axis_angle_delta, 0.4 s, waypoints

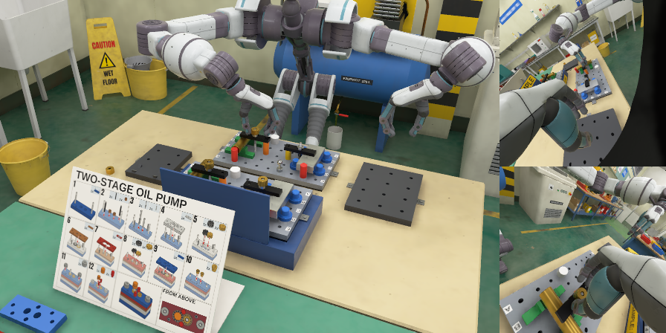R 705 52 108, 0 0 -100, -34 94 0, 39, tips 23 24 154, 34 83 155, 9 84 154. L 717 501 197, -1 1 -100, -17 99 1, 40, tips 21 -28 153, 33 -88 155, 9 -88 155. Base. Camera 2013 506 877, -78 -29 -55, -35 94 -1

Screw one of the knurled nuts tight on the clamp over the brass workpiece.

right position: 0.4 -1.1 0.2; rotation: 0.04 -0.01 -1.00 0.5; gripper: 3.0; thumb: -0.2 0.2 0.0; index: 0.0 -0.8 0.0; middle: 0.0 -0.8 0.0
left position: 0.0 0.0 0.0; gripper: 4.0; thumb: 0.0 0.0 0.0; index: 0.0 0.0 0.0; middle: 0.0 0.0 0.0
base: 0.0 0.0 0.0
